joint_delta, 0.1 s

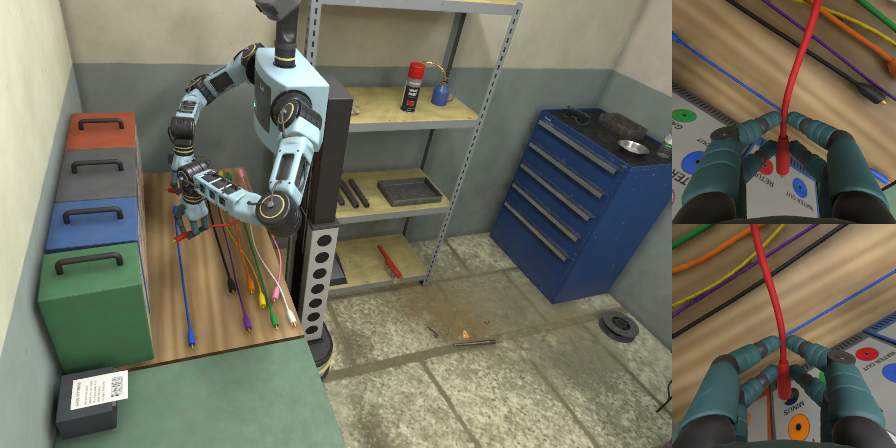R joints 46 36 -76 118 52 -85 16, 357 -54 1007, 5 15 -99, 50 85 15, 4, tips 19 -11 130, 19 9 130, -19 12 131, -19 -13 131. L joints 34 57 -62 124 56 -79 2, 363 165 1006, 6 -15 -99, -51 85 -16, 4, tips 18 10 130, 19 -10 130, -19 -14 131, -19 12 131. Torso joints 894. Base. Camera 457 1322 1916, -36 -72 -60, -93 35 13

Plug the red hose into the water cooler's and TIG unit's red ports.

R514377456392482538389496t500525485i500463471m500460470r500540471 L491532484467529574289496t500473483i500537472m500541470r500460470 B500500500
